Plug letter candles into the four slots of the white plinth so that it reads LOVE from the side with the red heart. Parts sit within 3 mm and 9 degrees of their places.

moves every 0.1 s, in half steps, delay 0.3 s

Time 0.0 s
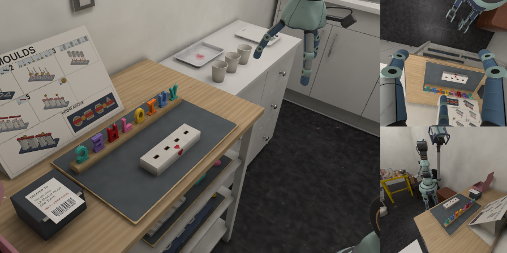C539 R564590425500600501420500441142t500418647i571541647m429541647e604528348

hold
B505501500
B518504500
B533507500
B544509500
B548510500
B542509500
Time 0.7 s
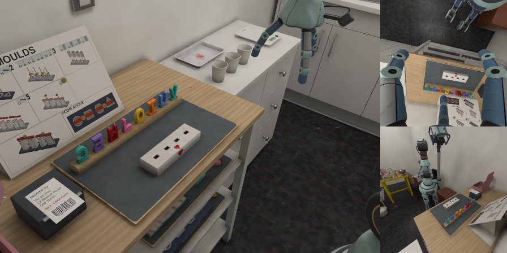C539 R558590431499600501420500441142t500418647i571541647m429541647e599528352

B529506500
B512502500
hold
hold
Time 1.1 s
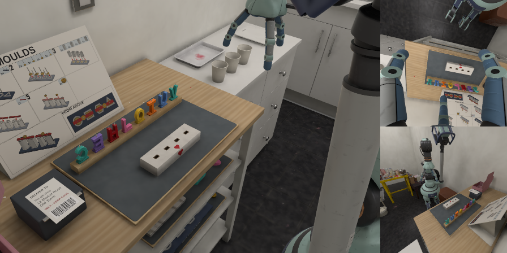C539 R545590443500600500420500441142t500418647i571541647m429541647e585528364

hold
hold
hold
hold
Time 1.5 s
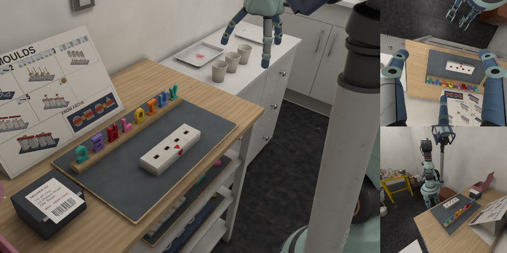C539 R546590442500600501420500441142t500418647i571541647m429541647e585528364

hold
hold
R476512502t500505500i496498500m504498500
R453526503t500511500i491495500m509495500
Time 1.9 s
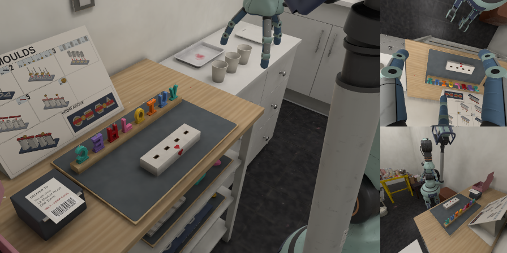C539 R546590442500600501420500441142t500418647i571541647m429541647e585528365

R430536506500504500500t500511500i490494500m510494500
R416544505500506500500t500509500i491495500m509495500
R407548507500506500500t500507500i491495500m509495500
R410548505500506500500t500505500i491495500m509495500
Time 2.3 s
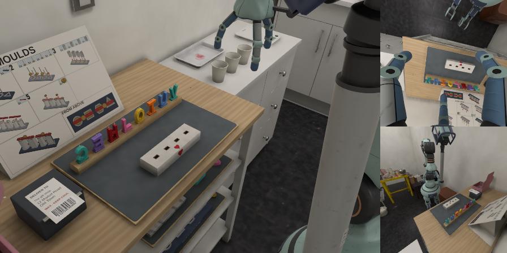C539 R536594443500600501419500442127t500428647i562536647m438536647e583529369

R409548507499508502500t500505500i491495500m509495500
R409548507499508502500t500506500i491495500m509495500
R407550507501508503500t500507500i491495500m509495500
R408550505501508503500t500508500i490494500m510494500
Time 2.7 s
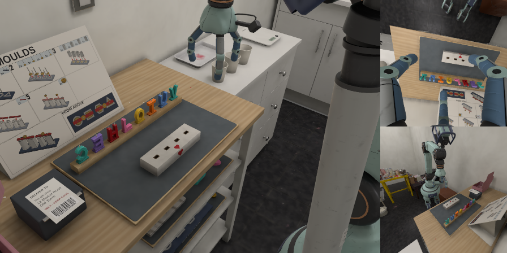C539 R517605444501600500416501446106t500436647i551530647m449530647e574532380

R408548505499508502500t500508500i490494500m510494500
R407548507500508500500t500508500i490494500m510494500
R409550507500506500500t500508500i489494500m511494500
R411552506499506502500t500510500i491495500m509495500
